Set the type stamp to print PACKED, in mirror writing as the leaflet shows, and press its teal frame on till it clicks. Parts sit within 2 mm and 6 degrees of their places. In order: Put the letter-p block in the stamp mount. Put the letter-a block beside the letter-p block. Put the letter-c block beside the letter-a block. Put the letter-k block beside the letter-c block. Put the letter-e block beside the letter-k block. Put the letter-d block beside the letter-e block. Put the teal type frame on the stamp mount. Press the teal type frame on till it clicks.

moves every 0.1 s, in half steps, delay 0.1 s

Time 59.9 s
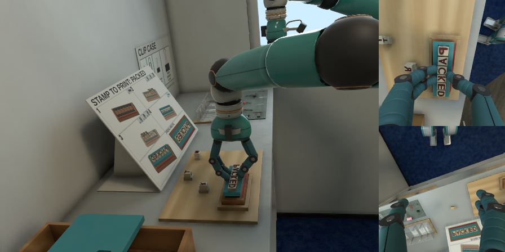C520 R562559496500600500451500413126t500425646i512574647m488574647e617512546 L515597421497600501597503477015t500516644i512483646m488484646e552525356

L497502500t500507503i500497501
L499502499
Lt500507503
Li500501500
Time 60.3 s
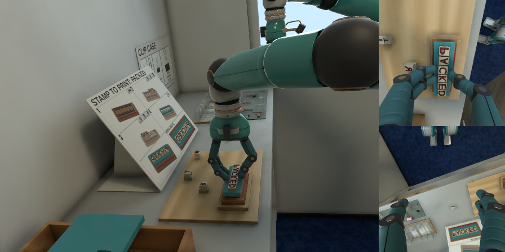C520 R561559497501600500451500413126t500425646i512574647m488574647e617512546 L514597421497600501597503477020t500519645i512481647m488482647e552525356

Lm500501500
hold
L503500500t500512501i500494500m500494500
L503486500t500522500i500486500m500485500
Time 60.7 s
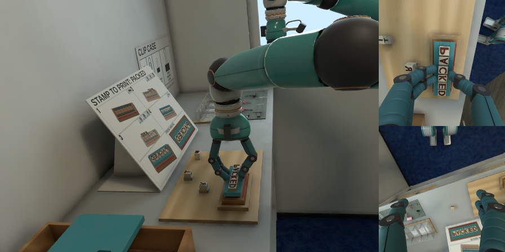C520 R562559496500600500451500413126t500425646i512574647m488574647e617512546 L515597421497600501597503477023t500522647i512481647m488482647e552525356

L503464497t500525499i500478500m500477500
L507440490t500522499i500475500m500474500
L517428478t500512499
L530432462m500489499
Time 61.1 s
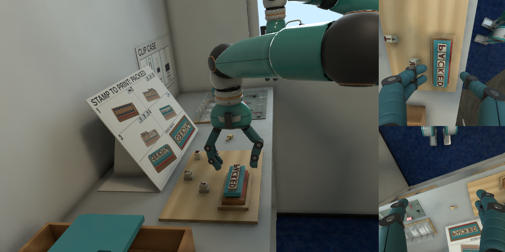C520 R562559496500600500451500413126t500425646i512574647m488574647e617512546 L517585418497600501597503477075t500548646i512457647m488456647e555522352

L538446450
L538462450497500500500
L530476462
L516490482
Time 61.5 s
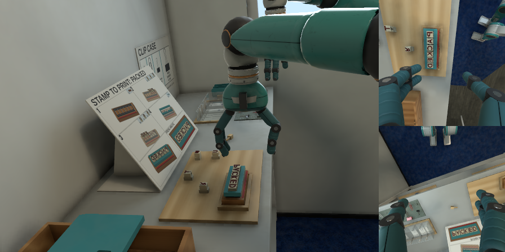C520 R562559496500600500451500413126t500425646i512574647m488574647e617512546 L524577408496600500597504477080t500549646i512453647m488452646e563522343

hold
hold
hold
hold
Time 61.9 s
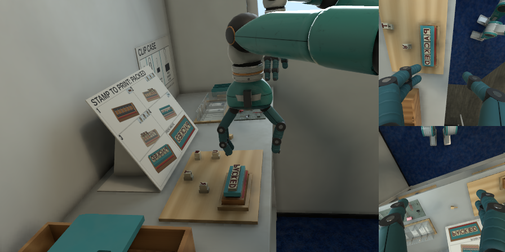C520 R562559496500600500451500413126t500425646i512574647m488574647e617512546 L525576408497600500597503477080t500549646i512453647m488452646e564522343

hold
hold
hold
hold
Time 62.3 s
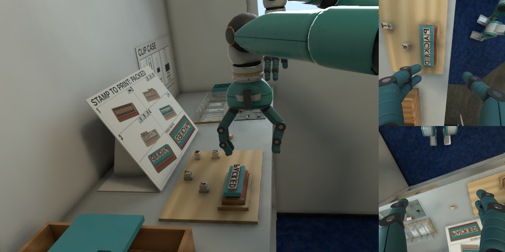C520 R562559496500600500451500413126t500425646i512574647m488574647e617512546 L525576408497600500597503477080t500549646i512453647m488452646e564522343

hold
hold
hold
hold
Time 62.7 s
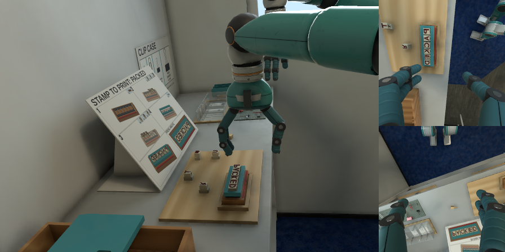C520 R562559496500600500451500413126t500425646i512574647m488574647e617512546 L525576408497600500597503477080t500549646i512453647m488452646e564522343

done
